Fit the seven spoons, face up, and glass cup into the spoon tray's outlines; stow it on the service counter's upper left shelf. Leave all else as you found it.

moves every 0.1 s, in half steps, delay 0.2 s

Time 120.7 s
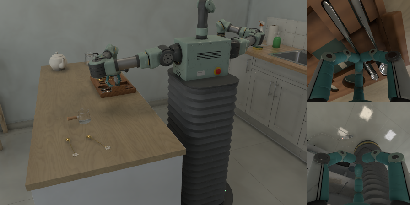C524 R626627751501600500533499406017t500484633i514508633m485508632e677583706 L434650646504599491539490408001t500511632i505497632m493496632e424597581

hold
hold
hold
Li497502497m504502498
L501498496t500499500i501500499m500500499
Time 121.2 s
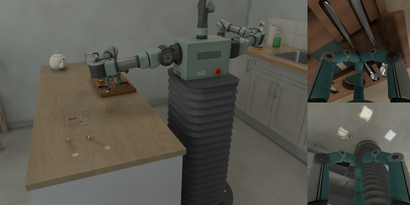C524 R626627751501600500533499406017t500484633i514508633m485508632e677583706 L434651646504599491539490408001t500511632i505497632m493496632e424599581

Lt500502500i505497500m496497500
Lt500503501i507496501m495497501
Lt500503501i505497501m494497501
Lm495497501
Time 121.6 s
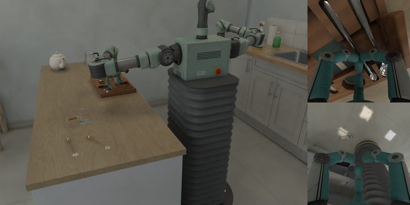C524 R626627751501600499533499406017t500484633i514508633m485508632e677583706 L434651645504599491539490408005t500512632i508495632m491495632e424599581

hold
hold
L499494496m498498502
L499486496
L499474496
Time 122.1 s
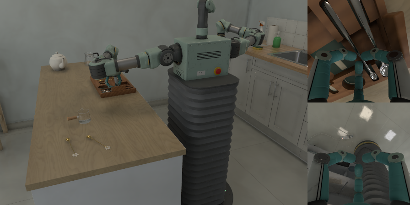C524 R626627751501600500533499406017t500484633i514508633m485508632e677583706 L434651646504599491539490408013t500514633i512493633m487493632e424599581

L500460498m501501500
L498444498500512500500
L494428501500530500500
L481422506502550500500
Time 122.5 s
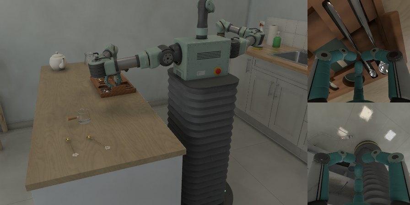C524 R626627751501600499533499406017t500484633i514508633m485508632e677583706 L433648646504599491539490408014t500515633i512493633m486491633e424597581

L464432515502566500500
L449446524502574500500
L444458529500576500500
L446464528500572502500
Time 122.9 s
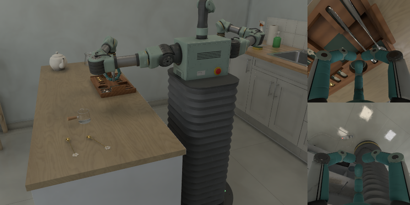C524 R626627751501600500533499406017t500484633i514508633m485508632e677583706 L431636647502600490518490402013t500515633i512493633m487493633e423593584

L457472522500558502500
L474480511500536502500e495488519
hold
hold
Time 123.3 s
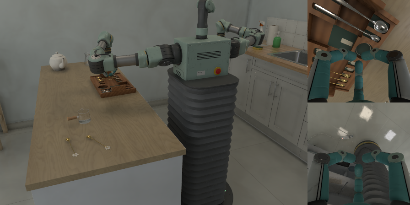C524 R626627751501600499533499406017t500484633i514508633m485508632e677583706 L422631652498600490478490403013t500515633i512493633m487493633e422593590

L500498498500502500500
hold
hold
hold
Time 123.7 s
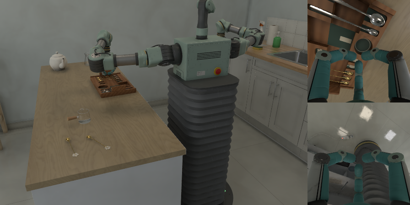C524 R626627751501600500533499406017t500484633i514508633m485508632e677583706 L420629653497600490471490405013t500515633i512493633m487493633e422592591

B500500505
B501500515
B501499528
B502499539
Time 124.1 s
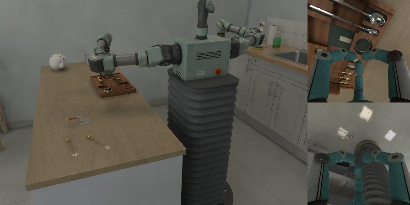C524 R625627751501600500534499406017t500484633i514508633m485508632e677583706 L420629652497599490471490405013t500515633i512493633m487493633e422592591

B502499549
B503499559
B503498567
B504498574
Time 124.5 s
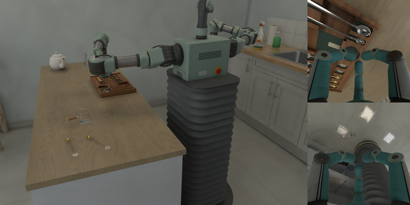C524 R611627757501600500543499410017t500484633i514508633m485508632e667583718 L417629638498599490481490402013t500515633i512493633m487493633e425592577

B504498578
B504498582
B504498583
B504498582
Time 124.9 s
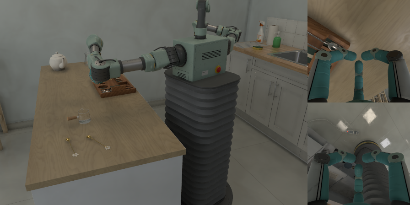C524 R580627765501600500561499421017t500484633i514508633m485508632e643583738 L415629608500599490502490401013t500515633i512493633m487493633e435592550

B504498579
B504498575
B504498569
B503498561
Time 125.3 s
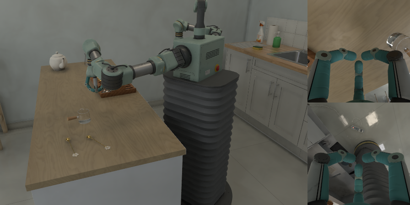C524 R544627766501600500578499437017t500484633i514508633m485508632e611583754 L420630574503600490525490404013t500515633i512493633m487493633e453592522

B502499551
B502499541
B502499530
B501500519
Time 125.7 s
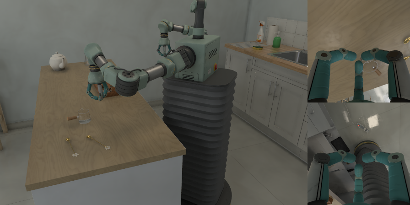C524 R516627761501600500588499452017t500484633i514508633m485508632e585583761 L429630550504600491542490410013t500515633i512493633m487493633e471592505

hold
hold
hold
hold
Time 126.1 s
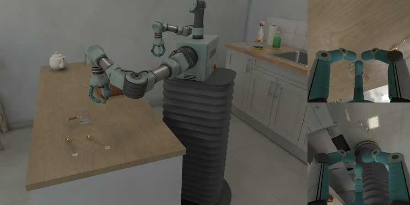C524 R507627758501600500591499458017t500484633i514508633m485508632e576583762 L433630542505600491547490412013t500515633i512493633m487493633e478592500

hold
hold
L476500500502510500500t500504500i504498500m497498500
L445500502502524500500e464500527
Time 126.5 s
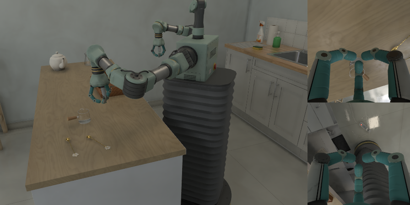C524 R508627758501600500590499457017t500484633i514508633m485508632e576583762 L433629542505599491547490412013t500515633i512493633m487493633e478592500

L407500501504542497500e447494542
L381500496506556499500e435482555
L373502485506564499500e435474557
Re496498499 L381502473506568499500e445466553
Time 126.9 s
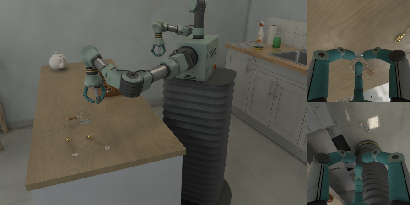C524 R508627758501600500590499457017t500484633i514508633m485508632e576583762 L423630543505600492534491406020t500518633i515491633m484491633e474592503

Re496500499 L399500460506570499500e456464545
L415500447506570501500
L435500433506570501500
L450502420506570501500
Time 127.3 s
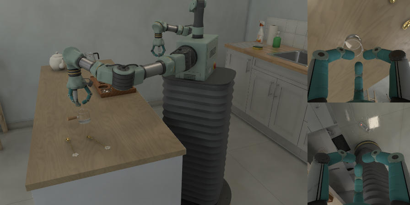C524 R507627758501600500590499457017t500484633i514508633m485508632e576583762 L404631539505600494497495400021t500519633i516491633m484491633e465587512

L468502406504570501500
L486500395504570501500
L506500381505570503500
L522500370505570503500
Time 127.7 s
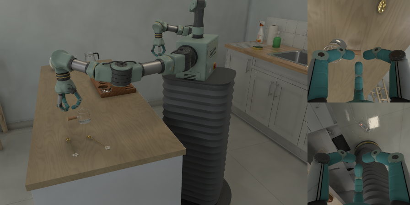C524 R508627758501600500590499457017t500484633i514508633m485508632e576583762 L395631526503600497459498409021t500519633i516491633m484491633e462584515

L539504362505566503500
L550510363502562502500
L554520376502552502500
L550532395502544502500
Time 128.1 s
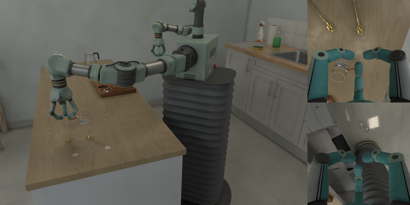C524 R508627757501600500590499457017t500484633i514508633m485508632e576583762 L398632505501600499428500431021t500519633i516491633m484491633e467583509

L539544424502532502500
L527556448500522500500
L515566473
L510570488
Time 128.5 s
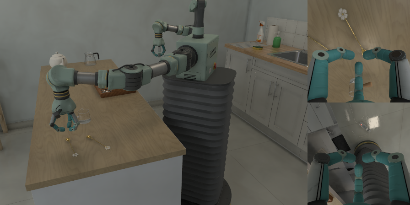C524 R508627757501600500590499457017t500484633i514508633m485508632e576583762 L405638488500600500414500450021t500519633i516491633m484491633e474584503

L506564497
L504550499
L504528501
L502512502
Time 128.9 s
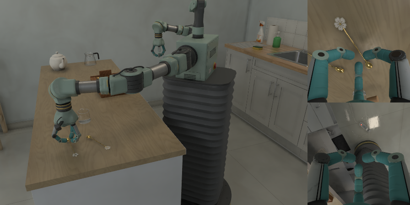C524 R508627757501600500590499457017t500484633i514508633m485508632e576583762 L406649486501600500412500453021t500519633i516491633m484491633e475588502

hold
hold
hold
hold
hold
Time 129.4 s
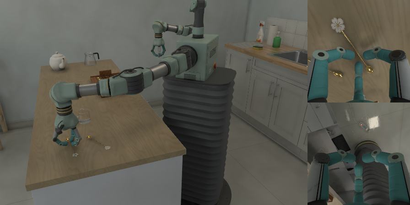C524 R508627757501600500590499457017t500484633i514508633m485508632e576583762 L406652486500600500412500452021t500519633i516491633m484491633e475589502

L503496504
hold
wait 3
L507498503
L511502502500500502500
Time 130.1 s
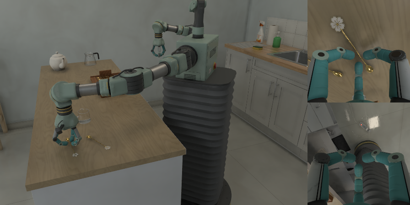C524 R508627757501600500590499457017t500484633i514508633m485508632e576583762 L406652486500600500412500452021t500519633i516491633m484491633e475589502

L511506502
L509508502
L506506501
L504504501
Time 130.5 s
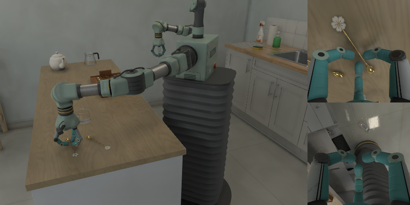C524 R508627757501600500590499457017t500484633i514508633m485508632e576583762 L407653486500600500412500452021t500519633i516491633m484491633e476589501

L504504501
hold
hold
hold
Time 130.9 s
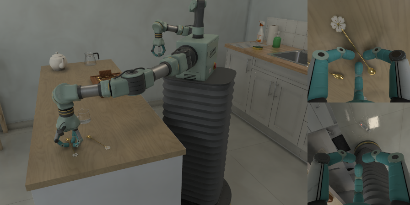C524 R508627757501600500590499457017t500484633i514508633m485508632e576583762 L407654486500600500412500452021t500519633i516491633m484491633e477589501

hold
Lt500495499i496503499m504503499
Lt500494499i495503499m505503499
Lt500494500m505503500
Lt500496500i496502500m504502500
Lt500496500i496502500m504502500
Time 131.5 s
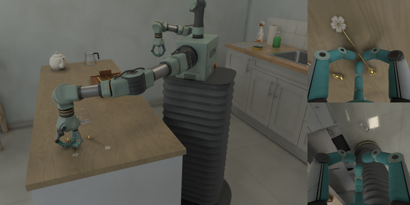C524 R508627757501600500590499457017t500484633i514508633m485508632e576583762 L408655486500600500412500452014t500515632i513493633m487493633e477589501

Lt500496500i496502500m505503500
Lt500495500i496502500
L502498502t500495500i496502500m504503500
Lt500500499i499500500m501501499
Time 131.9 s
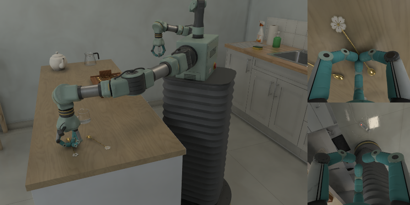C524 R508627757501600500590499457017t500484633i514508633m485508632e576583762 L408655486500600500412500452003t500509633i509495633m492495633e477589501

Lt500497498i496503497m505503497
L502498500t500496497i494504495m507504495
Lm506504496
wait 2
Lt500498499i496502497m504503497
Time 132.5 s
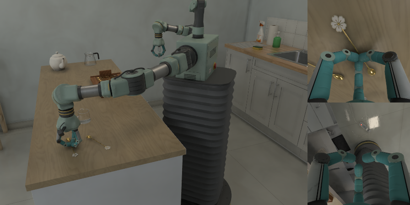C524 R508627757501600500590499457017t500484633i514508633m485508632e576583762 L408655486500600500412500452000t500507632i507496633m494496633e477589501

Lt500503499i501499498m499499498
L502494500t500509501i507496500m492496500
Lt500511501i509495500m491495500
hold
L504494501500502500500t500504500
L504498501m498499500
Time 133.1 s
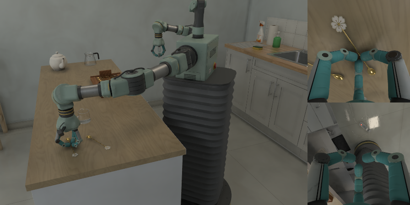C524 R508627757501600500590499457017t500484633i514508633m485508632e576583762 L407655486500600500412500452012t500515633i512493632m488493633e477589501

L504502501
L504506501
L502506500
L502504500
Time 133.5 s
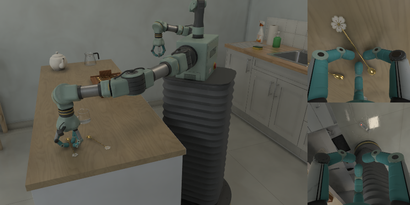C524 R508627757501600500590499457017t500484633i514508633m485508632e576583762 L408655486500600500412500453021t500519633i516491633m484491633e477589501

hold
hold
hold
Lt500494500i496502500m504503500
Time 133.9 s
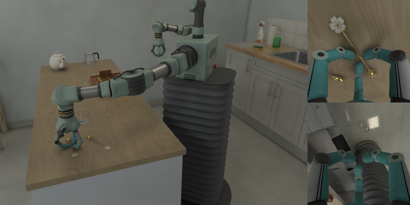C524 R508627757501600500590499457017t500484633i514508633m485508632e576583762 L407656486500600500412500453021t500519633i516491633m484491633e477590501

hold
Lt500495500i496502500m505503500
Lt500496500i496503500m505502500
Lt500496500i496503500m505502500
Lt500496500i496503500m505502500
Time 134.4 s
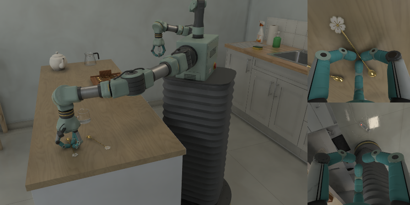C524 R508627757501600500590499457017t500484633i514508633m485508632e576583762 L407656486500600500412500453011t500513633i512493633m489494633e477590501

Li495502500m505503500
Lt500501500i495503500m504503500
Lt500499499i497502499m501502499
Lt500497498i497502497m503503497
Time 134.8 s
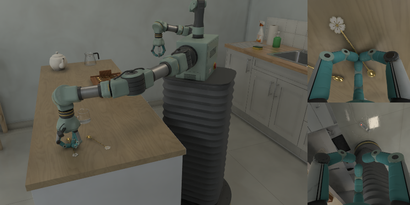C524 R508627757501600500590499457017t500484633i514508633m485508632e576583762 L408656486500600500412500453002t500510633i508495633m494495634e477590501

Lt500495497i496502495m505503495
Lt500495497
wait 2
L504494501
L504490501
L502484500
L502472500
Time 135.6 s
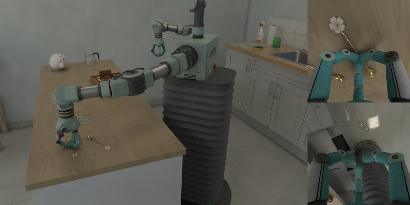C524 R508627757501600500590499457017t500484633i514508633m485508632e576583762 L408656486500600500412500453000t500509632i507496632m494496632e477590501

L502436500
L501400506
L495380519500496500500
L490384543500490500500
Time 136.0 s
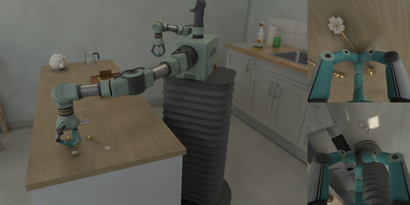C524 R508627757501600500590499457017t500484633i514508633m485508632e576583762 L407652486500600500412500453000t500508632i507496632m494496632e477589501

L478414577500482500500
L468446610498474500500
L460472634498470500500
L460486646500468500500
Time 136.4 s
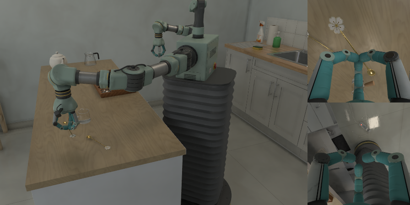C524 R508627757501600500590499457017t500484633i514508633m485508632e576583762 L406634491499600500414500449000t500508632i507496632m494496632e475584502

L463490651500466500500
L467492653500466500500
L472492654500464500500
L476494655500466502500
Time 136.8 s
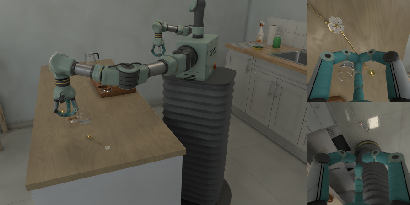C524 R508627758501600500590499457017t500484633i514508633m485508632e576583762 L399631514499600499424499435000t500508632i507496632m494496632e469584508

L480496654500466502500
L484496656500466502500
L489494657502464502500
L493496658502464502500
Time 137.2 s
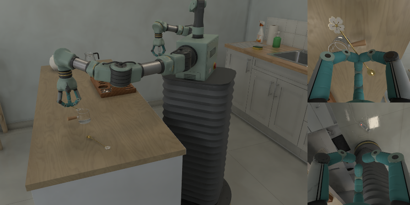C524 R508627758501600500590499457017t500484633i514508633m485508632e576583762 L394630539499600499438498422000t500508632i507496632m494496632e461585517

L497496657502466502500
Re494500499 L501496657500466502500e452498592
L505496658500466502500e453496598
L509496659500466502500e459494605
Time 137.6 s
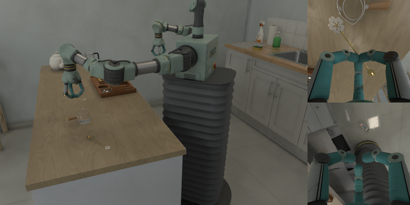C524 R508627758501600500590499457017t500484633i514508633m485508632e576583762 L393630564499600499454498411000t500508632i507496632m494496632e453586529

L516498660502466502500e463494607
L520498661502464502500
L524498660502464502500
L526498662502464500500e477494628
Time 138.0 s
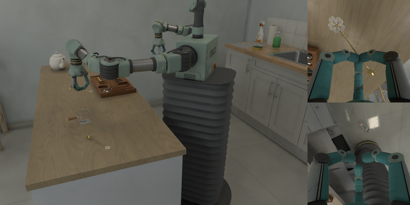C524 R508627758501600500590499457017t500484633i514508633m485508632e576583762 L394630590498600499472498404000t500508632i507496632m494496632e446586544

L530500661500466500500
L534500662500466502500
L541500663500466502500e498494641
L545502665502466502500e505498646
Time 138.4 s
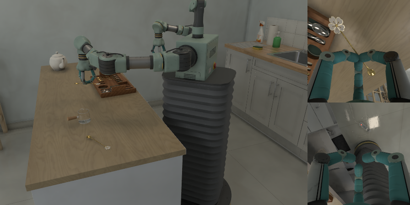C524 R508627758501600500590499457017t500484633i514508633m485508632e577583762 L397630617498600499492499400000t500508632i507496632m494496632e442585563

L547500664502466502500e516492650
L551502665502466502500e527488656
L555502665502466502500e539490664
L559504662502466502500
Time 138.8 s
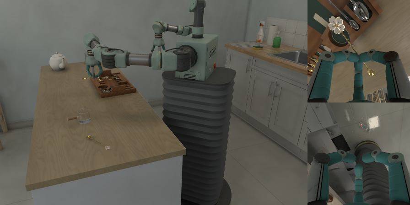C524 R508627758501600500590499457017t500484633i514508633m485508632e577583762 L404631644498600498511499401000t500508632i507496632m494496632e442584585

L558510646502468502500
L551520623500474502500
L538536584500482502500
L525548548500490502500
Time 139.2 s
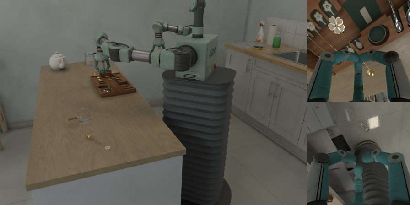C524 R508627758501600500590499457017t500484633i514508633m485508632e577583762 L413632671498600499529499404000t500508632i507496632m494496632e450582610

L512560520502494502500
L507564505
L504556497
L503544495
